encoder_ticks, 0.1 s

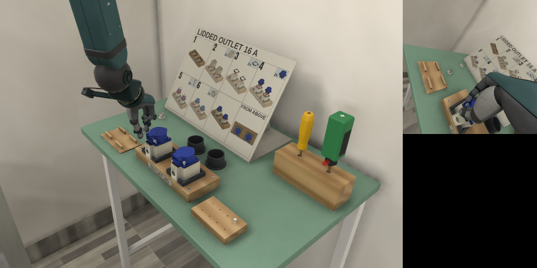R joints 50 61 109 -26 0, 416 -393 105, 0 0 -100, 65 -76 0, 8, tips 15 30 124, 15 63 126, 6 44 75. Torso joints 838. Base. Camera -371 -174 608, 75 -38 -54, -44 -90 1
2611,2738,3285,1747,2047,8,15,30,124,15,63,126,6,44,75,838,0,0,2048

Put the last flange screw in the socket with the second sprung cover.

2613,2735,3307,1728,2048,8,15,31,124,15,63,126,6,44,74,838,0,0,2048
